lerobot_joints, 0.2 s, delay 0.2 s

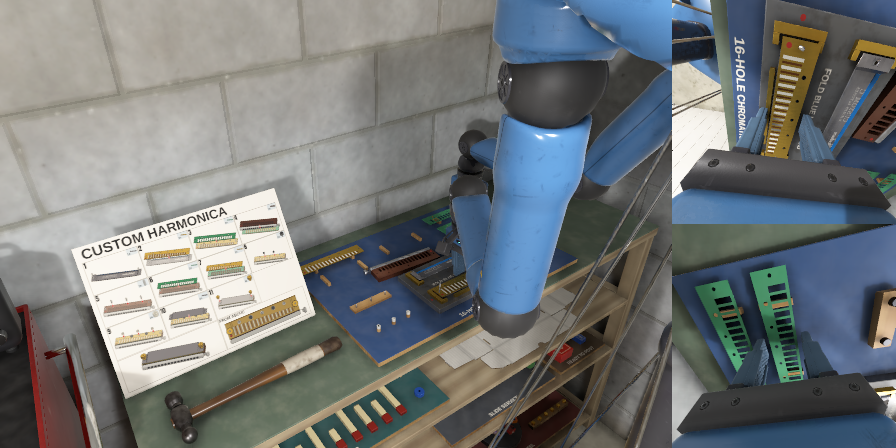R joints -1 24 69 0 -93 -89, 580 -203 32, 0 0 -100, -100 0 0, 47. L joints -34 -1 105 5 -100 -56, 368 0 48, 0 -11 -99, 100 0 0, 46. Torso joints 780. Base. Camera -287 726 757, 74 -43 -51, -53 -85 -5
{"right_j1.pos": -1.4, "right_j2.pos": 23.9, "right_j3.pos": 68.8, "right_j4.pos": 0.1, "right_j5.pos": -92.5, "right_j6.pos": -88.6, "right_grip.pos": 50, "left_j1.pos": -33.6, "left_j2.pos": -1.3, "left_j3.pos": 105.0, "left_j4.pos": 5.3, "left_j5.pos": -100.2, "left_j6.pos": -55.6, "left_grip.pos": 49, "t1.pos": 780.2, "forward.pos": 0.0, "left.pos": 0.0, "turn_left.pos": 0.0}

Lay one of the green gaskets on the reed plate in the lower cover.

{"right_j1.pos": -1.4, "right_j2.pos": 24.0, "right_j3.pos": 68.6, "right_j4.pos": 0.1, "right_j5.pos": -92.4, "right_j6.pos": -88.6, "right_grip.pos": 46, "left_j1.pos": -33.6, "left_j2.pos": -1.3, "left_j3.pos": 105.0, "left_j4.pos": 5.3, "left_j5.pos": -100.2, "left_j6.pos": -55.6, "left_grip.pos": 49, "t1.pos": 780.3, "forward.pos": 0.1, "left.pos": -0.1, "turn_left.pos": 0.0}
